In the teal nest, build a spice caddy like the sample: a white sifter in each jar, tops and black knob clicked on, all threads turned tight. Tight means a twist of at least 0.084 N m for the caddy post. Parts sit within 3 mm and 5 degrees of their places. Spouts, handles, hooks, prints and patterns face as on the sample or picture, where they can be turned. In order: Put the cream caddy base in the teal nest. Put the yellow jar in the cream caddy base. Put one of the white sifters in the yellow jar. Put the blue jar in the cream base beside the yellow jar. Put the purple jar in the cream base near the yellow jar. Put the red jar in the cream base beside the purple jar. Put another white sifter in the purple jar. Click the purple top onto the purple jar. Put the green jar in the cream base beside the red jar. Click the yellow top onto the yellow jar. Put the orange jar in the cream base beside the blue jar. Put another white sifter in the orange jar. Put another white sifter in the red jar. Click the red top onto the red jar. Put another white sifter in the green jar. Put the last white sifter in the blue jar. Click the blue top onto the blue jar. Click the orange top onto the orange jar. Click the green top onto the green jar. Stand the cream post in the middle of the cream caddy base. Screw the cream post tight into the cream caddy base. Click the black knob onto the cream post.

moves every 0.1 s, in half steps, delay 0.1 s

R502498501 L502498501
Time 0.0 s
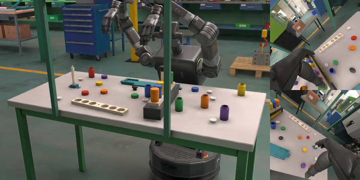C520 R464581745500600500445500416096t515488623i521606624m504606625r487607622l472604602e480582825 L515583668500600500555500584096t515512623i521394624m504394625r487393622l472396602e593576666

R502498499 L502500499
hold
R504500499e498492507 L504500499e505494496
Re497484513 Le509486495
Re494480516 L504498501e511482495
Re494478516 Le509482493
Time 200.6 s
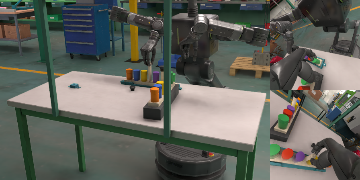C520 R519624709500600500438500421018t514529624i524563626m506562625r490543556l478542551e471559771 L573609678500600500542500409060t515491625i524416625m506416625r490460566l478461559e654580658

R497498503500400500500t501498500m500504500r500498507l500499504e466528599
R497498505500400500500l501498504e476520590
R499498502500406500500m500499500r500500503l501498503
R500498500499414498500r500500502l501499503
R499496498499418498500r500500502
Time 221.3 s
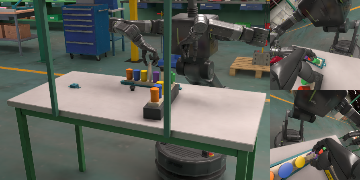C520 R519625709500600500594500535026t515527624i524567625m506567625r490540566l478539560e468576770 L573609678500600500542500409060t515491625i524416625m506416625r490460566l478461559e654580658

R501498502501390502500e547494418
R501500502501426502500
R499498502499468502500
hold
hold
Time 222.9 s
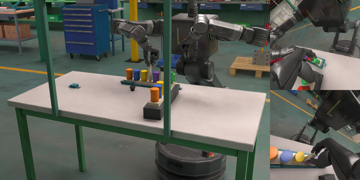C520 R519625709500600500575500566013t515531625i524560626m506558626r490540566l478539560e473576759 L573609678500600500542500409060t515491625i524416625m506416625r490460566l478461559e654580658

R501498502499560498500t502522492i498489496m499492495r500500497
R501498502499560498500t502516495i499492497m499494497r500500497l501500497e477496552
R501498504500558500500r500500497l501500498
R501498504498544501500r500500497l500500498
R501498502498530501500i498492497r500500497l500500498
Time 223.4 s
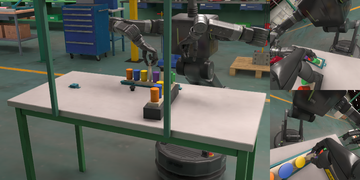C520 R519625709500600500598500519010t514534624i524559625m506558625r490540563l479539557e467575771 L573609678500600500542500409060t515491625i524416625m506416625r490460566l478461559e654580658

R501498502500522500500
R501498502500520500500t503515495r500501497l500501498
R501498502499518498500
R502498501499522498500r500501497l500501498
R502498501500536500500e494488529
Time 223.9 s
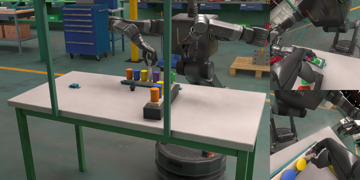C520 R519625709499600500600501498010t515534624i524559625m505558625r490541559l479540554e465575777 L573609678500600500542500409060t515491625i524416625m506416625r490460566l478461559e654580658

R502498501500550500500
R501498504498558501500t503517494i498491497m500494497r500501499l500501499
R501498504498560501500t503515495i498492498m500495498
R502498501500560500500i498492497r499501499l500501499e498476538
R502498501500560500500r499501499
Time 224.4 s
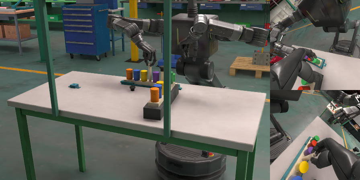C520 R519625709500600500590500456010t515534624i524559625m505557625r490542556l478542552e463572787 L573609678500600500542500409060t515491625i524416625m506416625r490460566l478461559e654580657

R502498501500560500500t503517494i499490496m500494497
R502498501500560500500t503519493m500493497e507462523
R502498501500560500500t503522492i498489496m500492496
R502498501498560501500
R502498501498560501500
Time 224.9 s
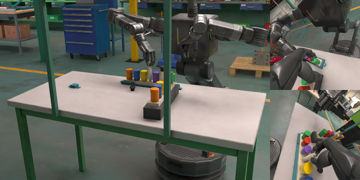C520 R519626709500600500560500420010t515534624i524559625m506557625r490543556l478542551e464563794 L573609678500600500542500409060t515491625i524416625m506416625r490460566l478461559e654580658

R502498501500560500500t504521492
R502498499500562500500
R502498499500562500500
R504498499501562502500
R504498499501562502500e516476452
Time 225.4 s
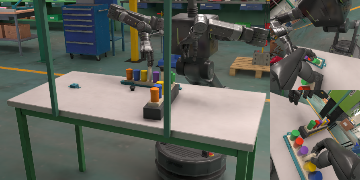C520 R519626709500600500506500400009t514534624i524559625m506557625r490543556l478542551e467558792 L573609678500600500542500409060t515491625i524416625m506416625r490460566l478461559e654580658

R504498499501562502500
R502498499500560500500
R502498499500560500500e529474440
R502498499501560502500
R502498499501562502500
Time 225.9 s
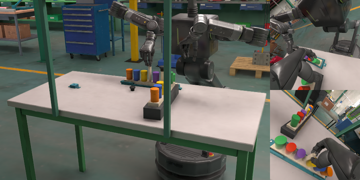C520 R519626709501600500454500411009t514534624i524559625m506557625r490543556l478542551e471552780 L573609678500600500542500409060t515491625i524416625m506416625r490460566l478461559e654580658

R502498499501558502500
R502498499501538502500
hold
Rt507520493i498488496
hold
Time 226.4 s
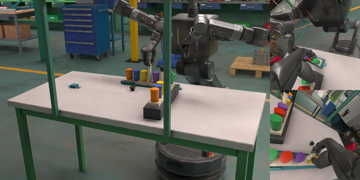C520 R519626709500600500425499434009t513534624i524559625m506558625r490543556l478542551e478549768 L573609678500600500542500409060t515491625i524416625m506416625r490460566l478461559e654580658

hold
R502498499500496500500t504511497i498494498m500495498
R502498499500494500500t499500500i499500500m499500500
R501498502500492500500t500499500i500501500m500501500
R501498502500488500500t500499500i500502500m500502500
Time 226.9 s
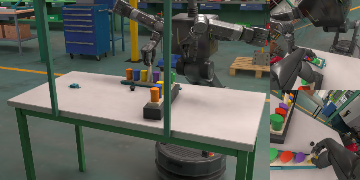C520 R519626709500600499426499432012t512533624i524559626m505559625r490543556l478542551e477549769 L573609678500600500542500409060t515491625i524416625m506416625r490460566l478461559e654580658

R501498502500478500500t501499500i500502500m500502500
R501498502502462499500t501498500i500503500m500503500e483506536
R501498502502432501500t502495500i500505500m501507500r500499504l501498502
R499498502500406500500t502495500i500505500m501506500r500499503l500499503e459532591
R497500503498400501500t502497500m501503500r500498506l501498505e465528591
